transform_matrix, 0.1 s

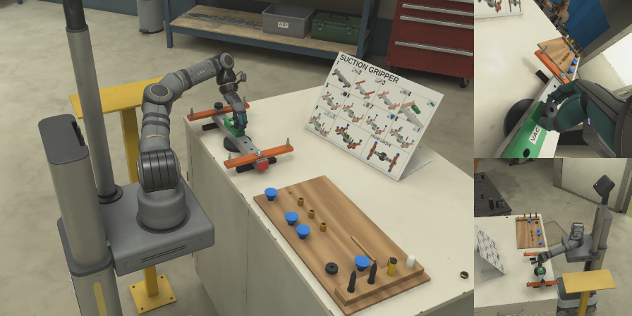R 430 285 985, 0 1 -100, -1 -100 -1, 29, tips 13 18 104, 20 59 105, 5 60 106. Base. Camera -215 -1050 1885, 35 74 -57, 90 -43 1
matrix: 1.000 -0.010 0.003 0.430 -0.010 -1.000 0.006 0.285 0.003 -0.006 -1.000 0.985; gripper: 0.029; thumb: 0.013 0.018 0.104; index: 0.020 0.059 0.105; middle: 0.005 0.060 0.106
base: 0.000 0.000 0.000

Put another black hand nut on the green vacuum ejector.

matrix: 0.853 0.521 0.000 0.429 0.521 -0.853 0.005 0.285 0.003 -0.005 -1.000 0.985; gripper: 0.035; thumb: 0.013 0.015 0.104; index: 0.020 0.063 0.105; middle: 0.005 0.066 0.105
